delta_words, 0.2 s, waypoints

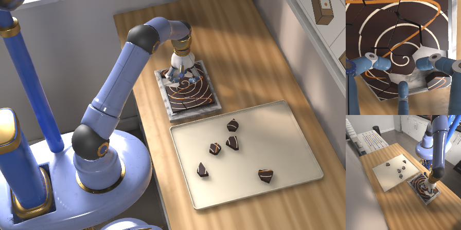R -77 1548 1461, -2 100 1, -83 -2 56, 44, tips 0 -30 132, 26 15 133, -26 15 133. Base. Camera 2428, -6 77 64, 100 8 0

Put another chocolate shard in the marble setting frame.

R right 7 up 11 near 13 cw 3 close 1t500500500i500500500m500500500 B500500500
